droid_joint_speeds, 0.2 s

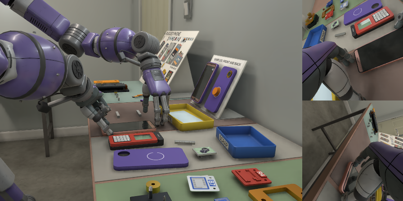R joints 28 61 -55 126 27 -29 -32, 348 -126 13, 57 -2 -82, 4 100 1, 46, tips 14 6 124, 15 89 126, 7 44 63, -10 42 56. L joints 67 6 -59 69 57 -68 -33, 490 -84 22, -3 13 -99, -18 97 13, 82, tips 15 2 124, 24 -95 126, 6 -95 125, -10 -40 66. Torso joints 483. Base. Camera 262 -834 268, 28 93 -25, 96 -28 1

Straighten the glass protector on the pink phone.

[0.00, 0.00, 0.00, 0.00, 0.00, 0.00, 0.00, 0.68, 0.000, 0.000, 0.000, 0.000, 0.000, 0.000, 0.000, 0.000, 0.000, 0.000, 0.000, 0.000, -0.06, 0.07, -0.02, 0.19, -0.09, -0.03, 0.15, 0.14, 0.000, 0.000, 0.000, 0.000, 0.000, 0.000, 0.000, 0.000, 0.000, 0.000, 0.000, 0.000, 0.000, 0.000, 0.000, 0.00]
